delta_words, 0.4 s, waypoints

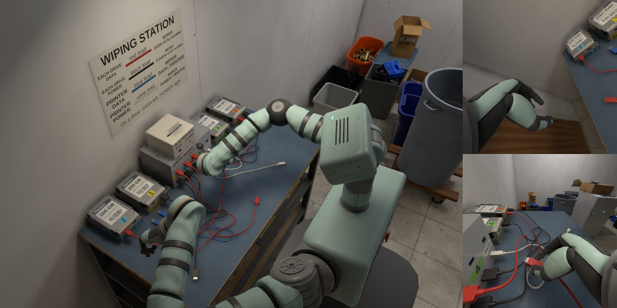R -47 1053 987, -33 79 52, 89 9 44, 3, tips 13 29 104, 13 51 105, 6 37 53. L -205 900 505, -2 98 -17, 99 0 -14, 16, tips 13 -19 104, 13 -59 105, 6 -36 62. Base. Camera 1132, 0 71 70, 100 0 0

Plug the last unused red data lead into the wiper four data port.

R left 12 up 29 away 17 tipaway 3 ccw 21 tipright 4 close 3t502516494i503483493m500501499 L right 0 tipaway 0t500500500i500500500m500499500 B500500500
